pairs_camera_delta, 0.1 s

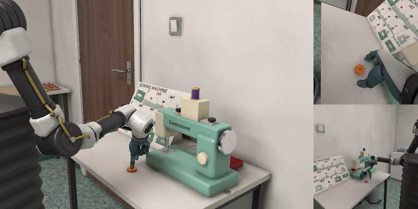R -93 228 1207, -14 96 23, 3 -22 97, 74, tips 15 3 124, 24 90 125, 6 94 126, -10 40 66, -21 39 59. Base. Camera 559, 1 -97 -24

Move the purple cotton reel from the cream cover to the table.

position x=+17 y=-39 z=-23 rotation rx=-0.1 ry=+1.7 rz=-0.5 grip=-23 thumb thumb_x=+0 thumb_y=+13 thumb_z=+0 index index_x=+0 index_y=-12 index_z=+0 middle middle_x=+0 middle_y=-12 middle_z=+0 ring ring_x=+0 ring_y=+0 ring_z=+0 little little_x=+0 little_y=+0 little_z=+0 | base forward=+0 left=+0 turn_left=+0.0
